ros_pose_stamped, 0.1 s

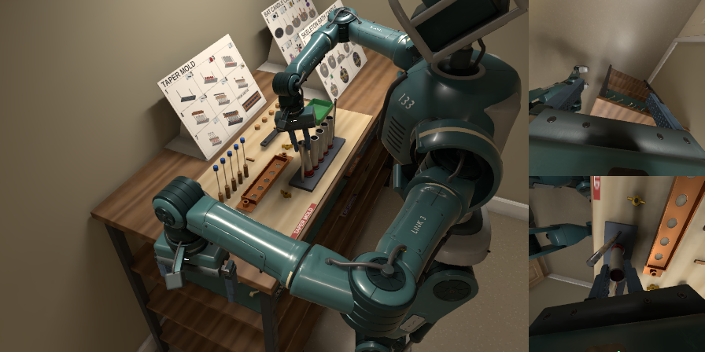R 370 -158 987, -21 -2 -98, 97 9 -21, 26. L 451 449 1108, 0 0 -100, 100 -8 0, 110. Base. Camera 202 853 1742, 21 -73 -65, -97 -23 -5
right_pose: {position: {x: 0.3700, y: -0.1575, z: 0.9871}, orientation: {x: -0.671, y: -0.734, z: 0.077, w: 0.072}}
right_gripper: {position: 0.0258}
left_pose: {position: {x: 0.4512, y: 0.4489, z: 1.1080}, orientation: {x: -0.733, y: -0.680, z: 0.000, w: 0.001}}
left_gripper: {position: 0.1100}
base: {forward: 0.0000, left: 0.0000, turn_left: 0.000}

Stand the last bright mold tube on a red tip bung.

right_pose: {position: {x: 0.3690, y: -0.1576, z: 0.9859}, orientation: {x: -0.671, y: -0.734, z: 0.076, w: 0.072}}
right_gripper: {position: 0.0148}
left_pose: {position: {x: 0.4510, y: 0.4490, z: 1.1080}, orientation: {x: -0.734, y: -0.680, z: 0.000, w: 0.000}}
base: {forward: 0.0000, left: -0.0002, turn_left: 0.000}
